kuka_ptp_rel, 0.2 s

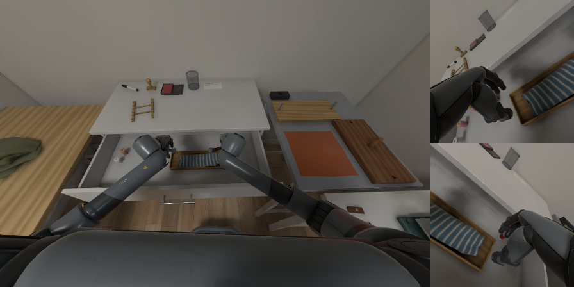R joints 19 24 -53 103 -2 -72 57, 526 -33 843, 1 -1 -100, 100 9 0, 46, tips 17 15 124, 26 78 124, 6 78 124, -13 40 66. L joints -2 44 -30 115 8 -63 51, 505 250 844, 0 0 -100, -100 -9 0, 46, tips 17 -16 124, 26 -78 125, 6 -78 125, -13 -41 66. Torso joints 720. Base. Head 2 55. Camera 123 2 1464, 57 2 -82, 3 -100 0

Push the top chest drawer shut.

R: PTP_REL {A1 -0.13, A2 1.40, A3 2.06, A4 5.17, A5 1.82, A6 -4.02, A7 -1.82}
L: PTP_REL {A1 -1.15, A2 2.49, A3 3.05, A4 5.09, A5 3.10, A6 -3.24, A7 -0.90}
L: GRIP(46.6)
